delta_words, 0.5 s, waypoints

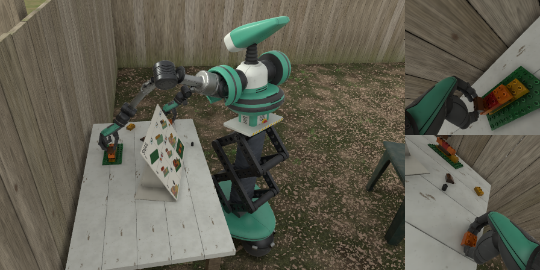R -158 981 1618, -1 100 0, -98 -1 -18, 26, tips 15 23 124, 23 63 125, 6 64 125, -10 43 56, -22 42 51. L -418 916 1224, 4 96 -27, 97 3 23, 24, tips 9 -25 124, 24 -63 126, 7 -64 126, -11 -43 55, -22 -42 51. Base. Camera 1001, 3 55 83, 100 -5 0

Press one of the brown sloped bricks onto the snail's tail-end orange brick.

R down 1 tipaway 0 close 15t504531489i497480492m499489495r500500500l500500500 L right 1 down 4 away 5 ccw 7 tipleft 2 close 15t507469490i498516495m499516493r500500500l501500500 B500500500
